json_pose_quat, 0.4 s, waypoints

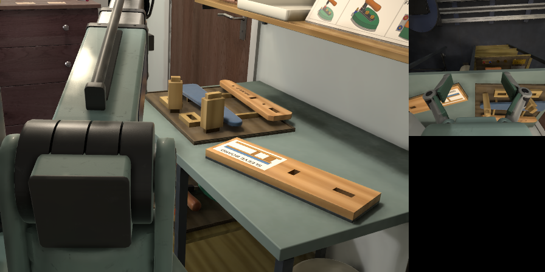R 307 584 168, 0 0 -100, 0 100 0, 96. Base. Camera -71 -475 506, 44 81 -38, 89 -46 5
{"arm": {"position": [0.307, 0.584, 0.168], "rotation": [0.000, 0.000, -1.000, 0.000], "gripper": 0.096}, "base": [0.000, 0.000, 0.000]}

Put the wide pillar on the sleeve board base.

{"arm": {"position": [0.307, 0.584, 0.110]}}
